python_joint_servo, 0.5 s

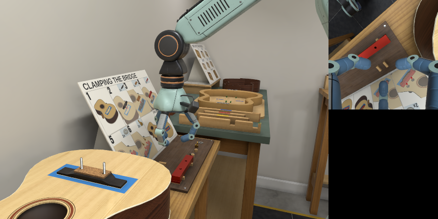R joints -1 9 105 -1 54 -21, 429 4 102, -1 -1 -100, 92 39 -1, 48, tips 0 -32 133, 28 16 133, -28 16 133. Torso joints 154. Base. Camera 225 628 354, 33 -91 -24, -94 -35 2
arm.servo_j([-0.019, 0.164, 1.841, -0.022, 0.948, -0.371])
arm.gripper.move(0.048)
arm.move_thumb(0.000, -0.032, 0.133)
arm.move_index(0.028, 0.016, 0.133)
arm.move_middle(-0.028, 0.016, 0.133)
torso.move(0.154)
base.move(0.000, 0.000, 0.000)

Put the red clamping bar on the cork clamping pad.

arm.servo_j([0.080, 0.227, 1.972, 0.023, 0.747, -0.092])
arm.move_index(0.028, 0.016, 0.132)
arm.move_middle(-0.027, 0.016, 0.133)
